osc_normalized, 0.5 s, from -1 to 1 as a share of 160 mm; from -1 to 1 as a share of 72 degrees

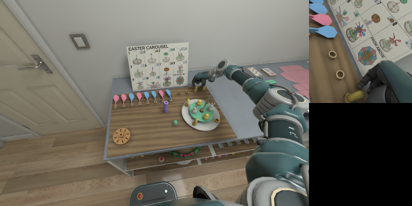R 659 -394 62, 0 -1 -100, 79 61 -1, 14, tips 15 27 124, 16 68 126, 7 44 74, -10 40 66, -22 39 60. Base. Camera 129 -17 619, 61 -9 -79, -15 -99 0

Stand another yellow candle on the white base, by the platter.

[0.000, 0.000, 0.000, 0.000, 0.000, 0.000, 0.85, -0.001, 0.026, 0.000, -0.001, -0.036, 0.000, 0.000, 0.000, 0.000, 0.000, 0.000, 0.000, 0.000, 0.000, 0.000, 0.000, 0.000, 0.000]
